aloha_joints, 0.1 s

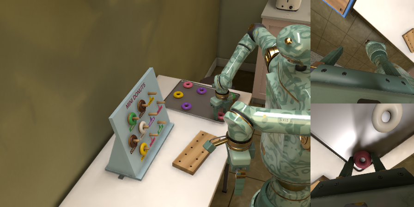R joints -6 87 -35 123 73 -63 121, 257 -412 17, 0 -1 -100, -85 -52 0, 51. L joints 11 133 6 113 164 -98 51, 359 386 434, 0 0 -100, 0 -100 0, 110. Torso joints 326. Base. Camera 567 1164 1279, 1 -80 -60, -100 1 -4
[0.193, 2.326, 0.101, 1.969, 2.857, -1.718, 0.883, 1.00, -0.099, 1.517, -0.603, 2.153, 1.274, -1.107, 2.113, 0.46, 0.326, 0.000, 0.000, 0.000]

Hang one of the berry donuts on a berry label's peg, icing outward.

[0.194, 2.325, 0.100, 1.969, 2.857, -1.719, 0.883, 1.00, -0.102, 1.582, -0.600, 2.227, 1.224, -1.095, 2.192, 0.46, 0.326, 0.000, 0.000, 0.000]
